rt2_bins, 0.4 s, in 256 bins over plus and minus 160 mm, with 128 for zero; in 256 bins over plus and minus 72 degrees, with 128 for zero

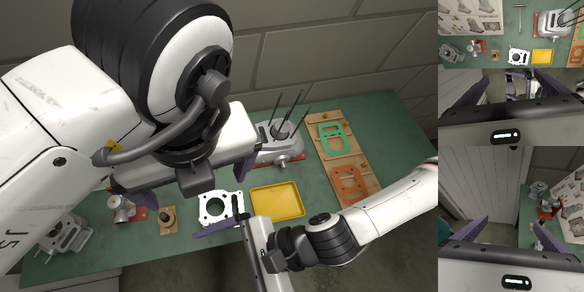R 317 96 181, 6 79 -60, 99 -12 -6, 128. L 436 64 368, 0 0 -100, 0 -100 0, 128. Base. Camera 336 66 708, 42 -15 -90, -32 -95 1

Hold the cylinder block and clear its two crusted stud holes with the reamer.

0 128 128 128 128 128 128 0 128 128 128 128 128 128 0 128 128 108
